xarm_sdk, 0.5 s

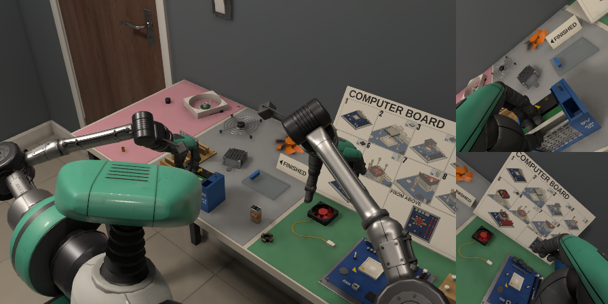R 501 -103 279, -1 0 -100, 100 0 -1, 96, tips 15 -12 123, 21 106 124, 4 106 125, -13 107 122, -28 104 102. L 489 315 99, 5 2 -100, -99 -9 -6, 6, tips 15 -35 124, 24 -56 125, 6 -56 125, -10 -43 56, -22 -42 51. Base. Camera -165 -515 901, 57 59 -58, 70 -71 -3
right.set_servo_cartesian([501.3, -103.0, 278.9, -179.6, 0.1, 90.1])
right.set_gripper_position(850)
right.move_thumb(15.0, -12.0, 123.1)
right.move_index(21.1, 105.6, 124.2)
right.move_middle(3.9, 106.3, 125.3)
right.move_ring(-12.5, 106.7, 121.6)
right.move_little(-28.1, 104.4, 102.2)
left.set_servo_cartesian([489.1, 314.9, 98.8, -176.8, 0.6, -84.5])
left.set_gripper_position(52)
left.move_thumb(14.7, -35.5, 124.2)
left.move_index(24.2, -56.3, 125.4)
left.move_middle(6.4, -56.3, 125.4)
left.move_ring(-9.9, -42.8, 55.8)
left.move_little(-22.0, -41.9, 50.5)
base.move(0.0, 0.0, 0.0)

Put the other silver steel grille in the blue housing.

right.set_servo_cartesian([501.2, -102.9, 279.0, -179.6, 0.1, 90.1])
left.set_servo_cartesian([491.5, 319.2, 118.7, -176.8, 0.6, -84.5])
left.set_gripper_position(114)
left.move_thumb(14.8, -33.2, 124.2)
left.move_index(24.2, -61.3, 125.4)
left.move_middle(6.4, -60.4, 125.4)
left.move_ring(-9.8, -40.2, 62.6)
left.move_little(-21.5, -40.2, 55.3)
base.move(-0.1, 0.0, 0.0)
